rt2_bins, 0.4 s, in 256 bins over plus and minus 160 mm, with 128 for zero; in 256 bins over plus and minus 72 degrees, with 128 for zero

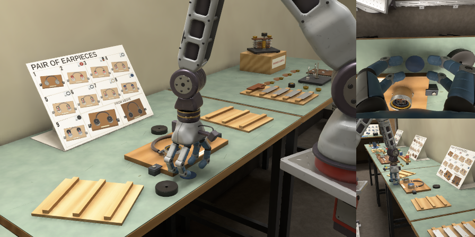R 518 -312 836, 0 0 -100, 94 33 0, 45, tips 19 -31 131, 18 30 131, -18 30 131, -18 -30 131. Camera 1047 502 1336, -49 -80 -34, -85 53 -2

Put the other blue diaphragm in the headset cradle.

0 127 128 127 128 128 128 164 128 128 128 128 128 128 128 128 128 128 128 128
